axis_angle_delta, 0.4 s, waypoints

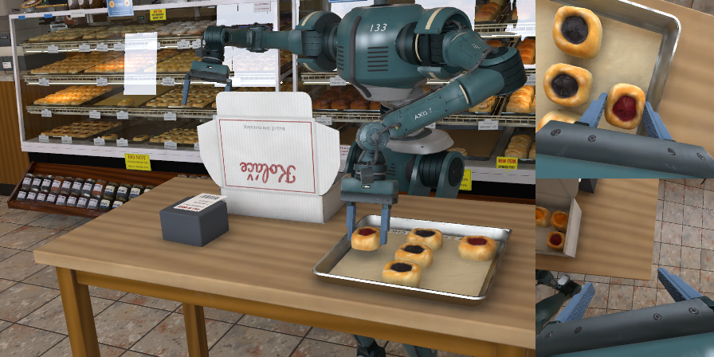R 375 -394 237, 42 10 -90, 62 -76 20, 110. L 525 331 43, 24 9 -97, 35 -94 0, 59. Base. Camera 1472 1104 559, -63 -72 -29, -73 68 -8

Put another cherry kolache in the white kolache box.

right position: -0.1 0.0 0.0; rotation: -0.51 -0.63 0.59 0.6
left position: -5.4 -3.2 5.7; rotation: 0.06 0.89 0.45 0.1; gripper: 5.8
base: 0.0 0.1 0.0
